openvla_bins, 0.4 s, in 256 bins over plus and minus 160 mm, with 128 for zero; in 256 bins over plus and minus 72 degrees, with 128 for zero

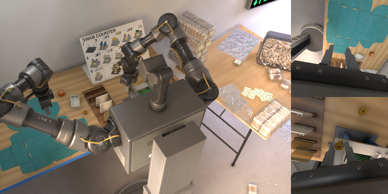R -93 -52 1887, -5 64 77, 57 -62 55, 28. L -460 59 1541, -5 64 77, -46 -70 55, 32. Base. Camera 1557, 5 -64 -77

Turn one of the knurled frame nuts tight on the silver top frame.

127 133 134 132 85 76 65 128 128 128 128 128 128 75 128 128 128
